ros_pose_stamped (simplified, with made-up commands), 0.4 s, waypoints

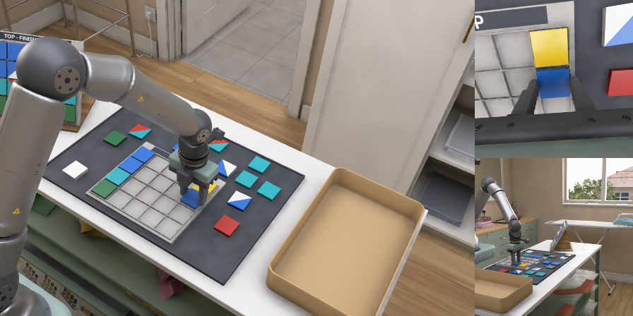R 518 -97 898, 0 0 -100, -1 -100 0, 45. Base. Camera -135 -557 1818, 63 33 -70, 53 -85 7
pose: {position: {x: 0.5178, y: -0.0974, z: 0.8976}, orientation: {x: -1.000, y: 0.005, z: 0.001, w: 0.002}}
gripper: {position: 0.0452}
base: {forward: 0.0000, left: 0.0000, turn_left: 0.000}

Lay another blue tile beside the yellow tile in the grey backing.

pose: {position: {x: 0.5181, y: -0.0975, z: 0.8917}, orientation: {x: -1.000, y: 0.005, z: 0.000, w: 0.001}}
gripper: {position: 0.0393}
base: {forward: 0.0000, left: 0.0002, turn_left: 0.000}
